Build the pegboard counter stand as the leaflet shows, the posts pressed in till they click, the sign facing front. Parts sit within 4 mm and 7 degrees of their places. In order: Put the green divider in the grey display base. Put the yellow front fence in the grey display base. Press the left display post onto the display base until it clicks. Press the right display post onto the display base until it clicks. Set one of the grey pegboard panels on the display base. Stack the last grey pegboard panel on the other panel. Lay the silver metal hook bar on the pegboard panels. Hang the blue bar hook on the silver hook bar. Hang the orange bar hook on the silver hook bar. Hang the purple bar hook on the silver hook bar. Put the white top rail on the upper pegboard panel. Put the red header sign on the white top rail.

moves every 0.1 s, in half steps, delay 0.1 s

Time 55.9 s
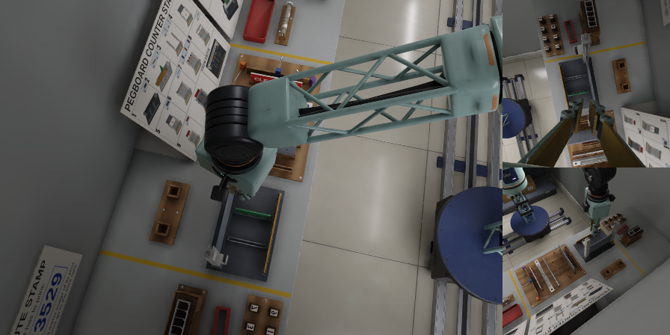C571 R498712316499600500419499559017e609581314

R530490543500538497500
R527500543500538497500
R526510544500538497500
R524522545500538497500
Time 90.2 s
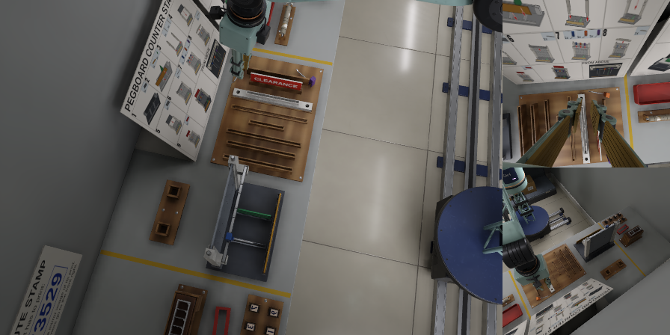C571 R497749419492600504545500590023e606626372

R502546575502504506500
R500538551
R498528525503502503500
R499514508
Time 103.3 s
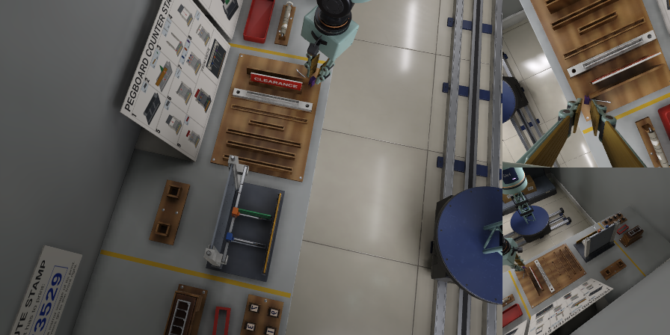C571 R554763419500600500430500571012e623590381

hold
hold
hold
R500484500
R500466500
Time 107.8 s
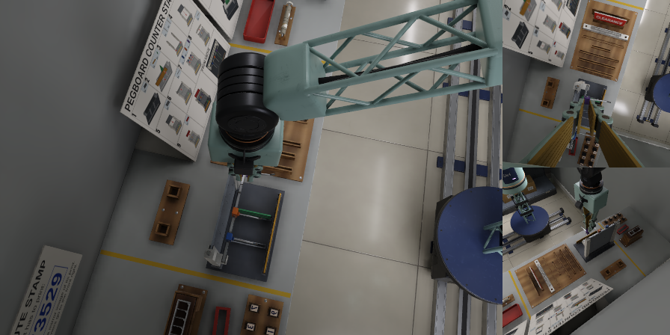C571 R498705318497600501599503485012e610578313

R490532482500512503500
R498530494
R500518500498500501500
hold
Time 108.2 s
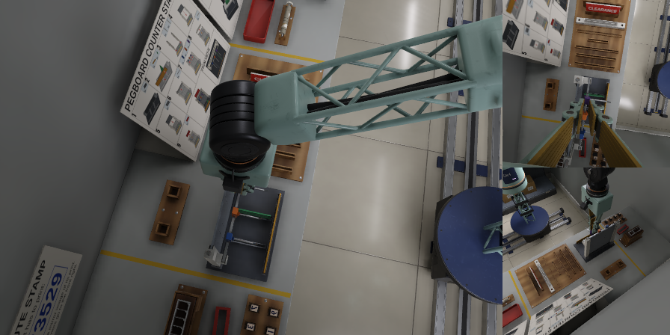C571 R497711315497600501597503478012e608582312

hold
hold
R500502500
R502506499
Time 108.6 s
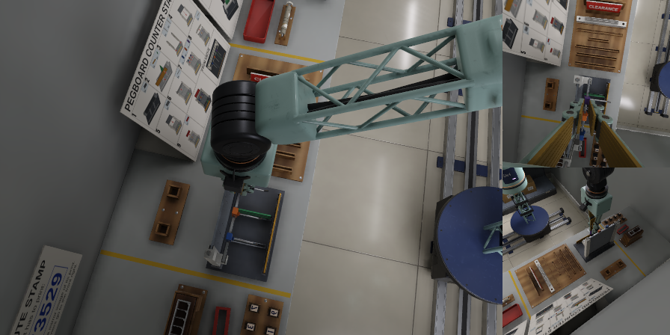C571 R496711315497600501597503478012e608582312

R500508500500502500500
R501510502
R501510502
R500510500
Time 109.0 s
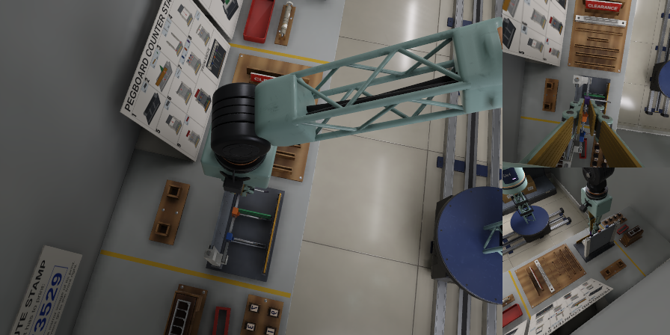C571 R497713315497600501597503477012e608582312

R500510500
R500512500
R500510500
R500510500
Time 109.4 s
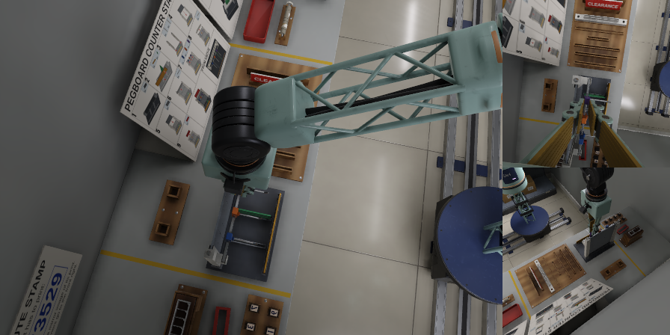C571 R496716315497600501597503477012e607584312

R500510500
R500512500
R500512500
R500510500
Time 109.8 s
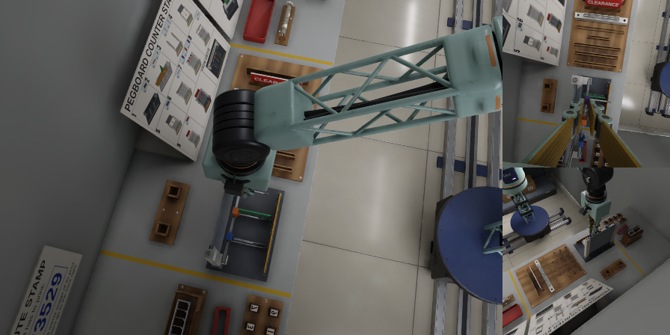C571 R497718315497600501597503477012e607585312

R500510500500500500510
R502506499500500500505
hold
hold
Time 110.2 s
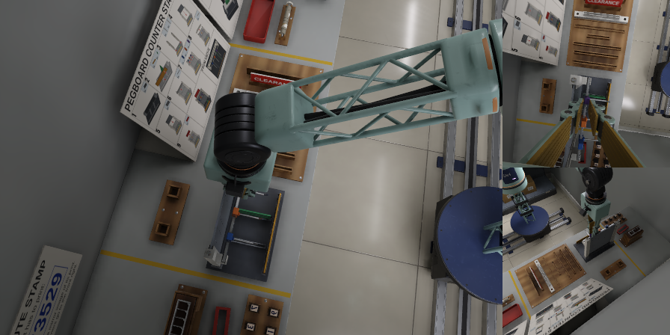C571 R497719315496600501597504477021e607584312

hold
hold
hold
hold
R500486500
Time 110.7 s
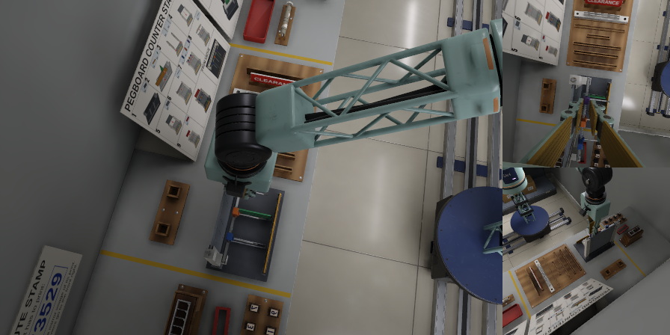C571 R497719315496600501597504477017e607585312

R500468500499500498505
R500446503500498500500
R501436510500496500500
R506444519500490497500
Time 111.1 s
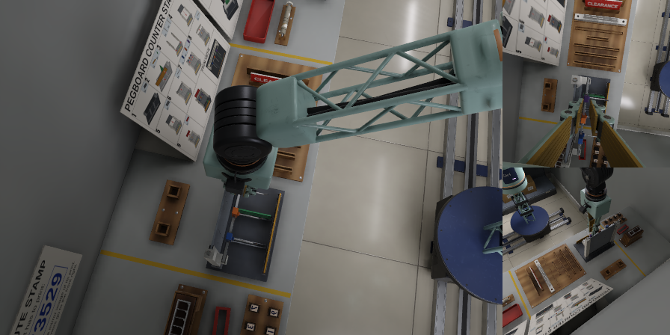C571 R497709316496600501598504478022e609579312

R509460532500484497500
R513472545500478497500
R516476555499472498500
R514488562499468498500
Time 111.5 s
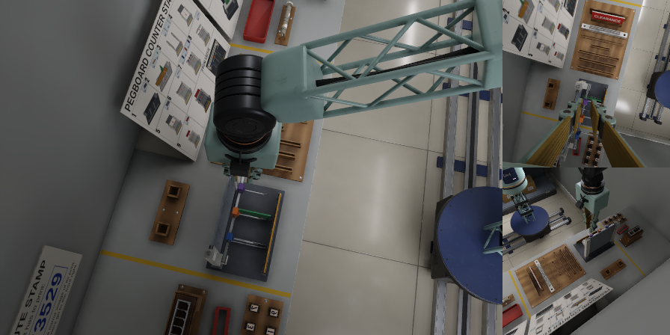C571 R500702325497600500600503495022e612575318

R517502568502466499500
R518514569502464499500
R521526569500464500500
R518544569500466497500
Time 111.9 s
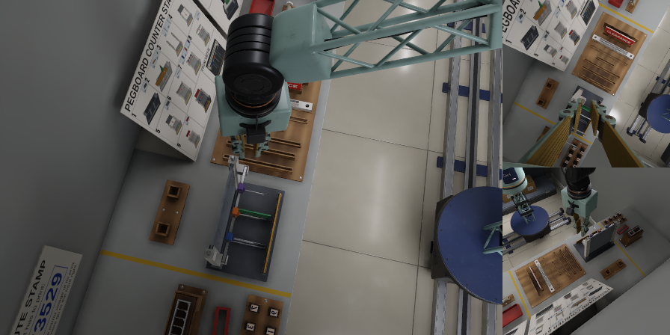C571 R503704338497600500598503519022e614574326

R518554569502466499500
R518560569502464499500
R521562569502464499500
R518562569501466502500
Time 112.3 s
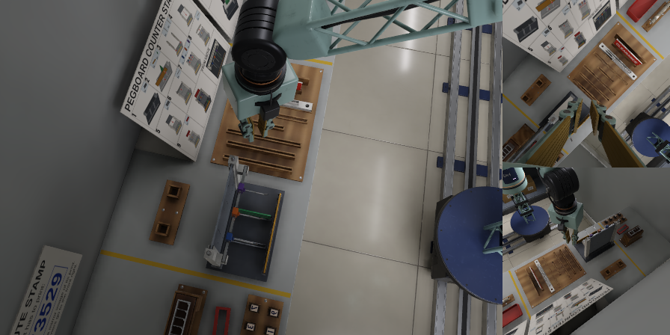C571 R508717355499600499588502548022e612579336

R520562571501466502500
R520560571503464500500
R518564569503464500500
R518562569503466500500
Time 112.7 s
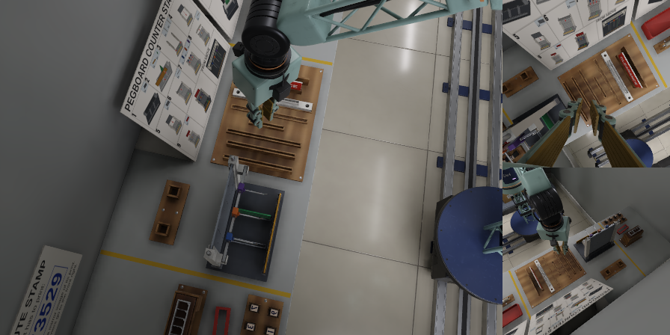C571 R512731370499600499572501570022e611586346

R520562571503466500500
R518562569501464502500
R520562568501464502500
R520562571503466500500
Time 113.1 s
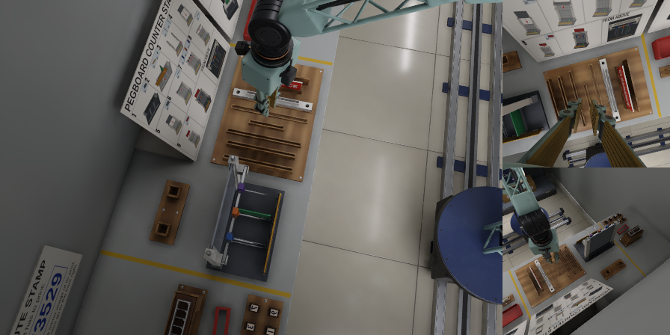C571 R516745385500600498550501587022e610595356

R518562569503466500500
R517558562501468502500
R516548555503472503500
R510538539504480502500
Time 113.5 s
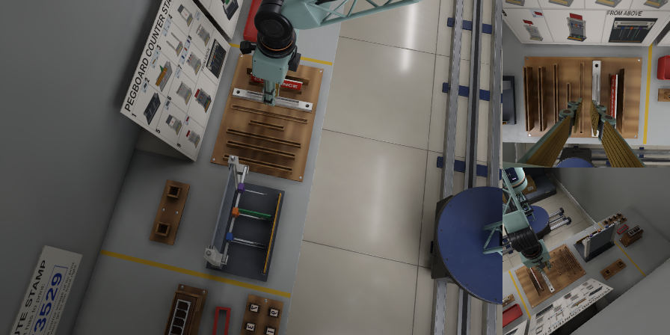C571 R520757399500600499527501596022e609604365

R506528522503490500500
R502514509
hold
R500498500501500502500
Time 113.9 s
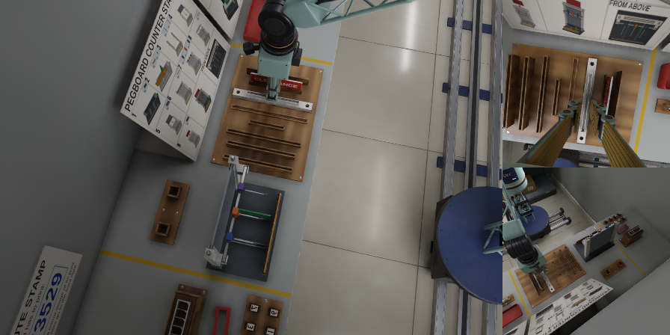C571 R521761402500600499523501597022e609607367

hold
hold
R500512500
R500524500
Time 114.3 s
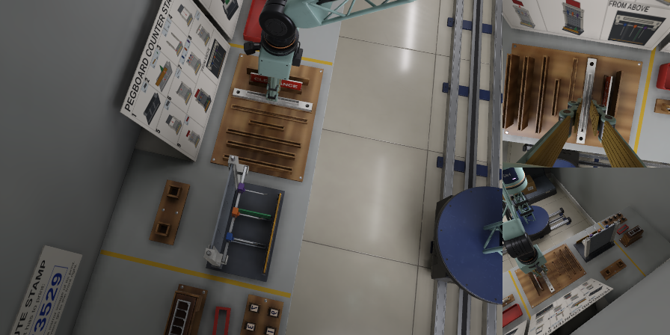C571 R521762402500600500523500597022e609607367

R498530501
R500524500
R500516500
hold
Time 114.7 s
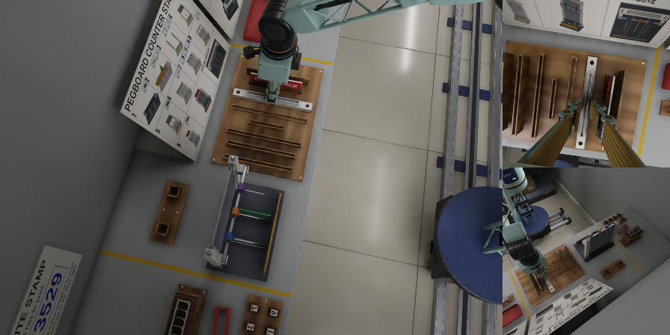C571 R521767402500600500523500597022e608611367

hold
R500498500500500500479
hold
hold
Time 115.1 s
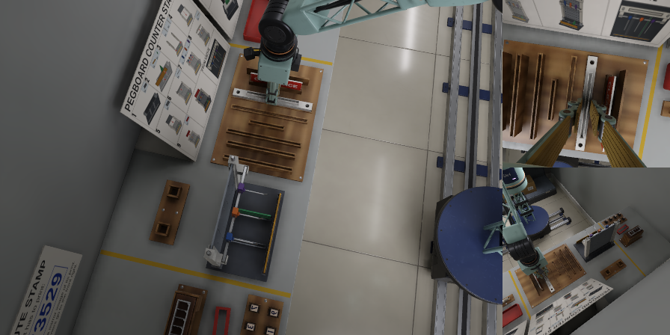C571 R521767402500600500523500597022e608611367

hold
hold
hold
hold
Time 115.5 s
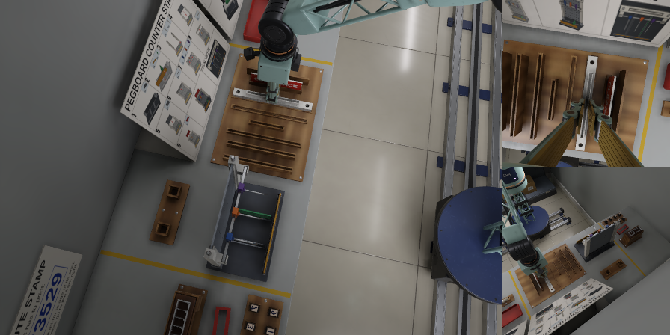C571 R521767402500600500523500597010e608611367

hold
R500484500
R499468498
R495452488500494500500
R492448475502488499500
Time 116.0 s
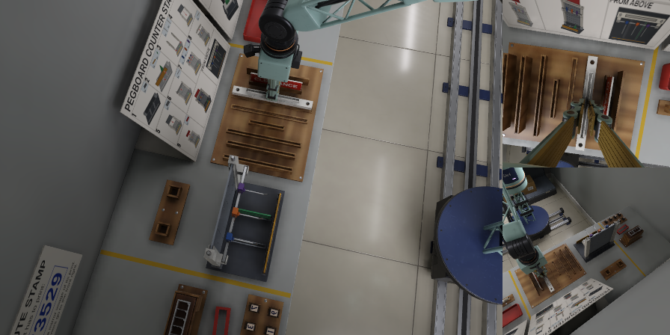C571 R520761401499600500521500598010e609606366

R486436457502482499500
R480426441500474497500
R477422432500470497500
R476424430500468497500
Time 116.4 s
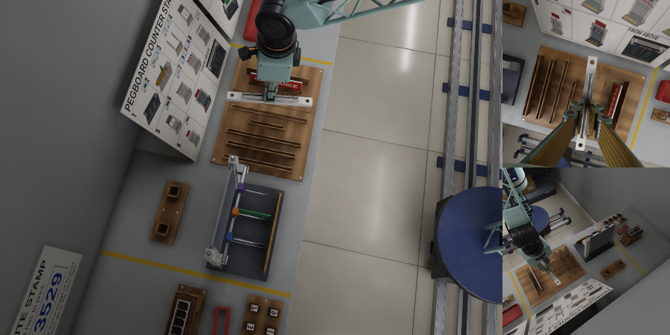C571 R516746390499600501503499600010e610596357

R476420430499468498500
R475420432499468498500
R476422433497468497500
R476424433497468497500
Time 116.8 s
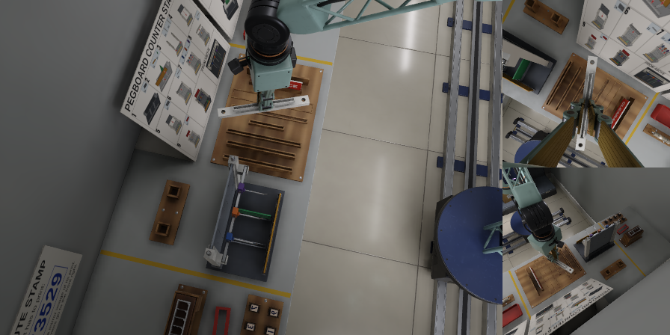C571 R511728375500600501478499598010e611586347

R475422432497468500500
R476420430497470500500
R475420429499470498500
R476422430499468498500
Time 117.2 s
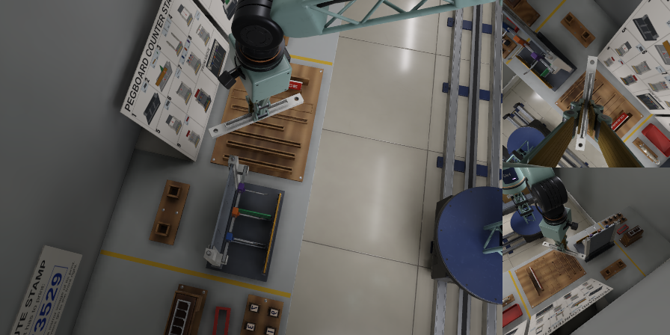C571 R505709357500600501453499588010e612579337

R473432427499466498500
R472438426499466498500
R471458422500466500500
R472478420500464500500
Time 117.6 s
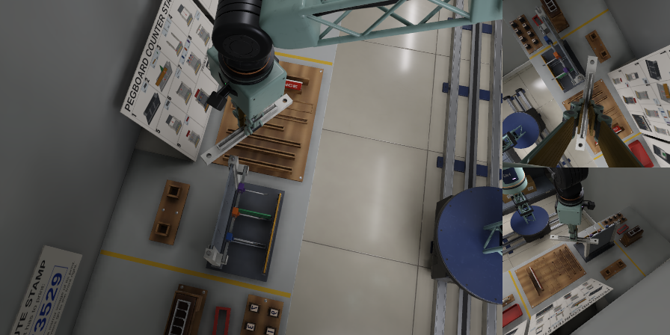C571 R499697341500600501431499572010e612578327

R472494420498462501500
R471500422497464500500
R471500422498464501500
R471502419498464501500
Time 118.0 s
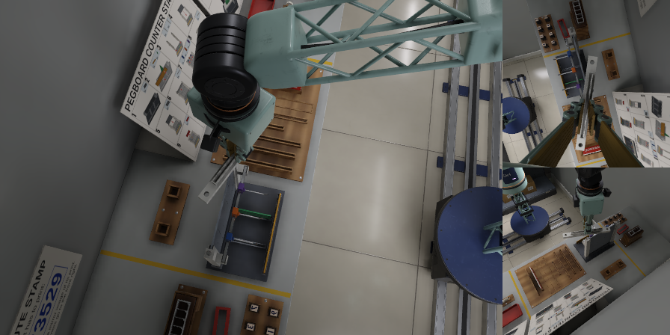C571 R494696326500600501415500553010e608583318

R472502420498464501500
R472500423498466501500
R477504435498470501500
R481504448498476501500
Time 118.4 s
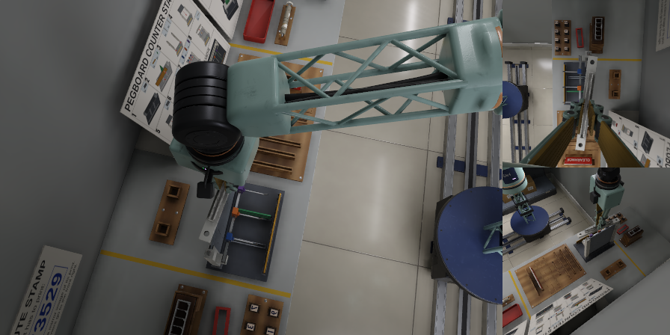C571 R488697308500600501404500527010e604590309

R489510470498486501500
R494516487498494501500
R497510497
hold
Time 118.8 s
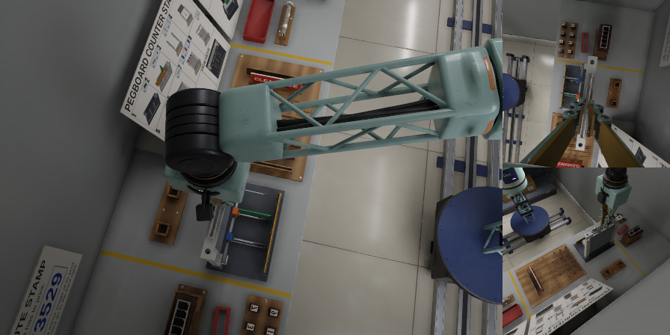C571 R486699305500600501403500523010e603593306

hold
hold
hold
R502502499
R500506500
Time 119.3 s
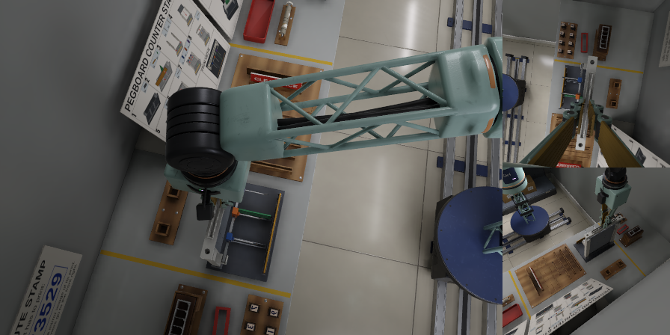C571 R486699305499600500403499523010e603593306

R499510498
R500510500
R500510500
R500508500
